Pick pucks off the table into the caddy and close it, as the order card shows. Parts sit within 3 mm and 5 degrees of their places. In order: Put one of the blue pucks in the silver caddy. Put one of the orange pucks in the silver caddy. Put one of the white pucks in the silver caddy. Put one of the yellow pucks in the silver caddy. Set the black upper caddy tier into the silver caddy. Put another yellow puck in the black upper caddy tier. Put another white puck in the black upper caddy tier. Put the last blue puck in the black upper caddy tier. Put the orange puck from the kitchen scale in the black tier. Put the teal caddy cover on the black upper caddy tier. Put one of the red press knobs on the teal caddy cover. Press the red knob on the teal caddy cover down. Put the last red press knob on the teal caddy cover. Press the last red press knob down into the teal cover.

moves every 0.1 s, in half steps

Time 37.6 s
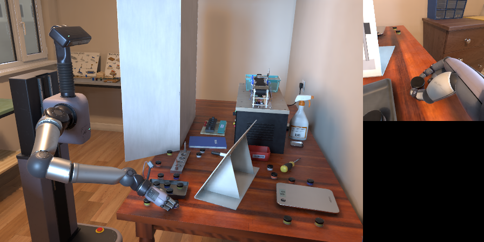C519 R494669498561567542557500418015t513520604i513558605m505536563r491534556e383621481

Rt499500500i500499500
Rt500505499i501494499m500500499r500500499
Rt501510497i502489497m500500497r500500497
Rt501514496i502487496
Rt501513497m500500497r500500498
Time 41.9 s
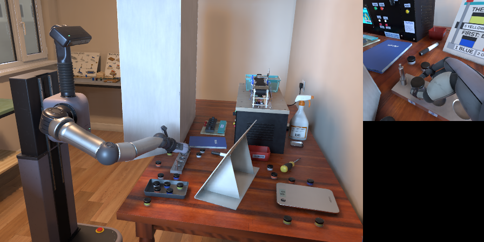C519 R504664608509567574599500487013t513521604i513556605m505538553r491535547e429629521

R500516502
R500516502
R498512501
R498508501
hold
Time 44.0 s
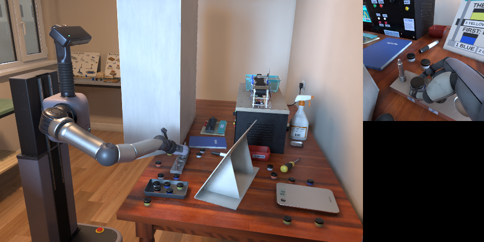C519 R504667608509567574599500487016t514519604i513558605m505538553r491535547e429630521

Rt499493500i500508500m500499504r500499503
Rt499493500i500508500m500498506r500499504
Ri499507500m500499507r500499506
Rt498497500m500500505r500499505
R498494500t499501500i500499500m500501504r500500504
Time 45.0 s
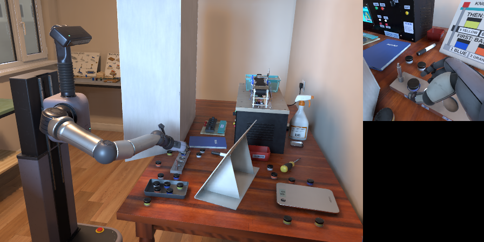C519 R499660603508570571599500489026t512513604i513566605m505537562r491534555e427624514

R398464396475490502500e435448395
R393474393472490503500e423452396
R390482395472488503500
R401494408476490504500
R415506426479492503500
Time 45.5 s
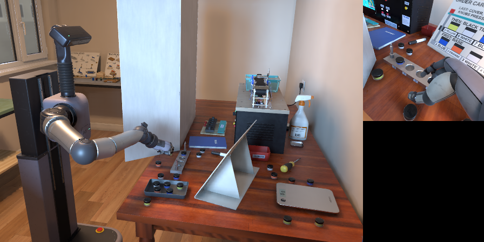C519 R480655582504581558600499495025t512513604i513565605m505537562r491534555e414615495

R444510451
R467510475491496502500
hold
hold
hold
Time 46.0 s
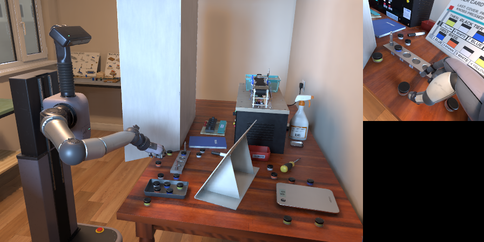C519 R473657576501585553600500497025t512513604i513565605m505537562r491534555e407613490

hold
R501518513
R502538523
R502554533
R500556535e521540524
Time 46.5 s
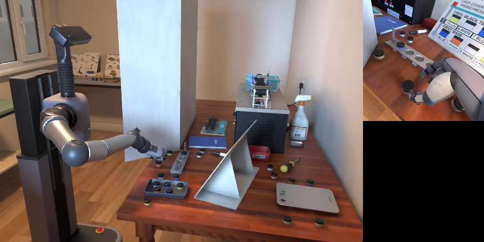C519 R473662579501585553600500498025t512513604i513565605m505537562r491534555e409615492

R501548531
R500538525
R500524518
R500514510
hold
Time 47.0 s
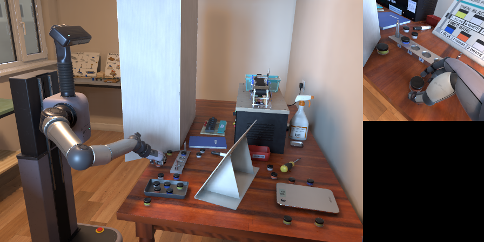C519 R473668583501585553600500497025t512513604i513565605m505537562r491534555e412621495

hold
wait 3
Rt500504500i500496500
Rt500505500i500495500
Rt500505500
Rt500504500i500496500
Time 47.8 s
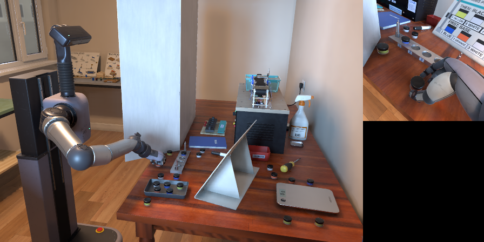C519 R473669583501585553600500497019t513517605i513561605m505537562r491534555e412621495

Rt500504500i500496500
Rt500504500i500496500
Rt500504500i500496500
Rt500503499i500497499
Rt501508498i501492498m500500498r500500498
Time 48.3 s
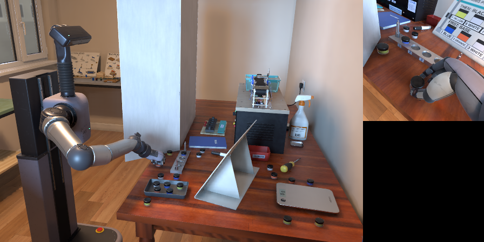C519 R473669583501585553600500497014t513520605i513558605m506537562r491534555e412621495

Rt501513496i502487496m500500497
R500494502t501514497r500500497
R505474505500504500500i502487497m500500497
R516452510500508500500t501513497r500500498
R545440526500516500500m500500497r500500498
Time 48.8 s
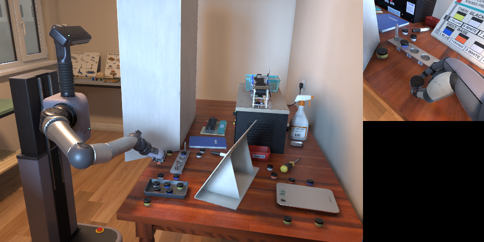C519 R474665584503585553600500495012t513522604i514557605m506537558r491534552e413620495

R574444541500524500500i501487496r500500498e561486554
R602456556500530500500e577492579
R614470563500534500500m500500498r500501498e581500596
R614486563500534500500e575504603
R603502558500532500500e562510600
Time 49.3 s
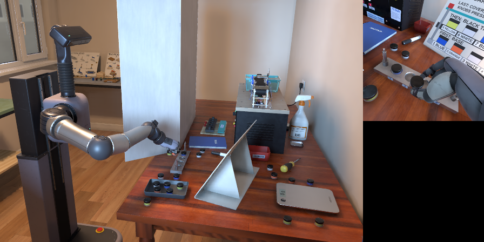C519 R494658594512585552597501476012t513522604i513556605m506537555r491535549e426618509

R572524541499524498500m500501498r500501498e542516578
R541538525499516498500e521522548
R516536510e506524524
Re501516511
hold
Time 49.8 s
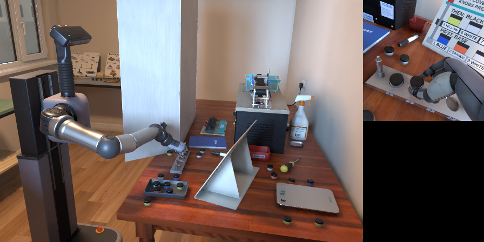C519 R502663597517585550594500467013t513522604i513556605m506538553r491536547e431621519

hold
hold
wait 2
R498502500
R496504499
R496510499
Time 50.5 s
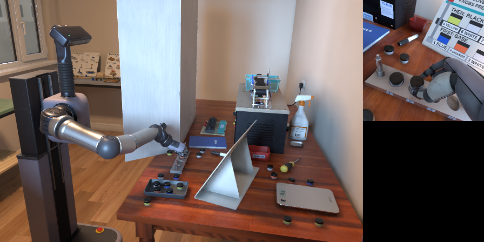C519 R501664597517585550594500467013t513522604i513556605m506538553r491536547e431621519

R498512500
R498514501
R500514502
R498514501
hold
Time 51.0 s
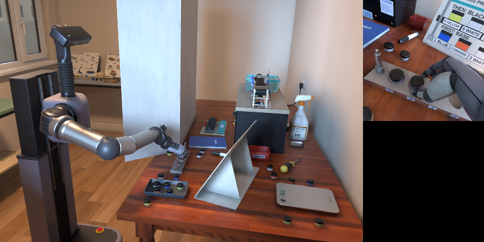C519 R501667597518585550594500467013t513522604i513556605m506538553r491536547e431623519

hold
hold
hold
R500500502
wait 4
Rt499513496
hold
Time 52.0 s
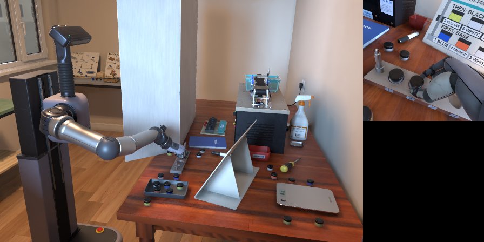C519 R501667597517585550594500467012t514522604i513556605m506538553r491536547e431623519

hold
Rt499509498i501491498
Rt500503500i500497500
Rt500499500i500501500
Rt500498500i500502500
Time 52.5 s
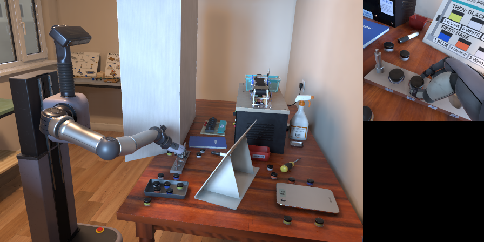C519 R501667597517585550594500467015t513520605i513558605m506538553r491536547e431623519

R500500500t500497500i500503500
Rt500495500i500504500
Rt499493500i500508500m500499504r500499504
Rt499493500i500509500m500498506r500498505
Rt499494500i500508500m500499506r500498506
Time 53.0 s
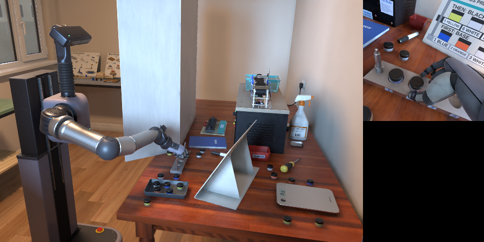C519 R501667597517585550594500467026t513513604i513566605m506536558r491534551e430623519

Rt499497500m500500505r500499505
R500492502t499500500i500499500
R503472503504506499500t500502500i500497500m500500502
R517450506507512496500i500497500
R549438512514522493500
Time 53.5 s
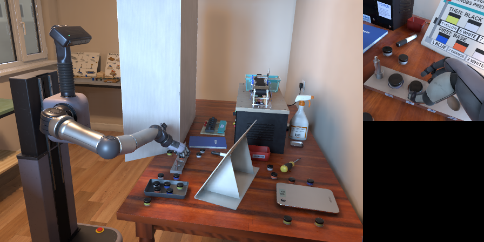C519 R503663597520584551593500464026t513513604i513566605m506536562r491534555e431621519

R580442518519528490500
R590468520521530491500m500500501e523506563
R581492522519526490500e518516562
R554504515512518493500e511516546
Re507510529
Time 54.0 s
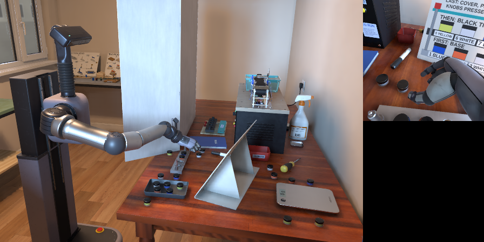C519 R518658601533576556586500449025t513513604i513566605m506536563r491534555e435622529

hold
R501500502
hold
hold
hold
R499502504
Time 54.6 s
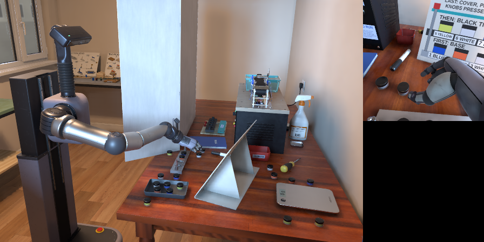C519 R518658601534575556586500448025t513513604i513566605m506536563r491534555e435622531

R507516514
R514534528500502500500
R518546537
R519548540
R517542533
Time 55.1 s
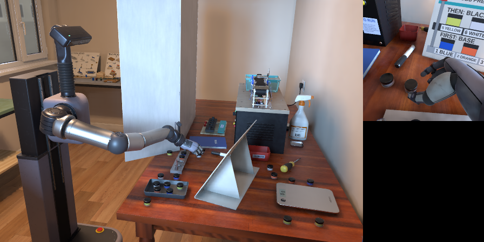C519 R521665607534576556585500448025t513513604i513566605m506536563r491534555e436624537

R514532526
R508520516
hold
R501502504
hold
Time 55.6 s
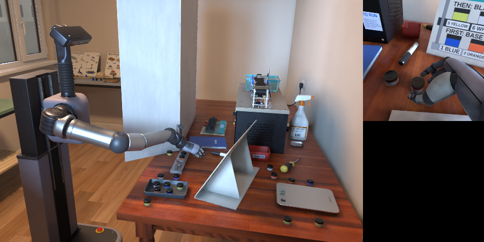C519 R523668609535576556585500447025t513513604i513566605m506536563r491534555e436626543

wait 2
Rt500505500i500495500
hold
Ri500495500
Rt500504500i500495500
Rt500504500
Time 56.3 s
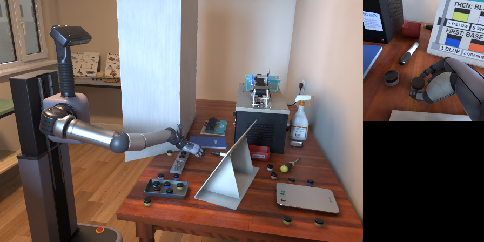C519 R523668609535576556585500447017t513518605i513560605m506536563r491534555e436626543

Rt500504500i500495500
Rt499500500i500499500
Rt500505499i501494499m500500499
Rt501511497i502489497m500500497r500500498
Rt501514496i502486496
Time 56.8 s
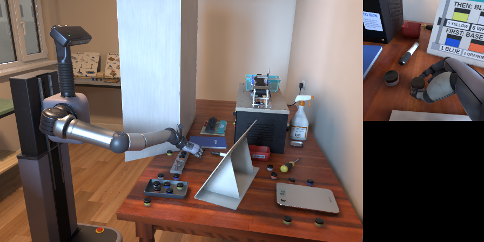C519 R523668609535576556585500447013t513520604i513557605m506536561r491534555e436626543

R496486499500502500500m500500497r500500497
R491462494500506500500t501514496i501486496m500500497e500490484
R473444477500512500500t501514497r500500498e498486458
R444440453500520500500m500500497r500500498e491488428
R418448430500526500500r500500498e482492405
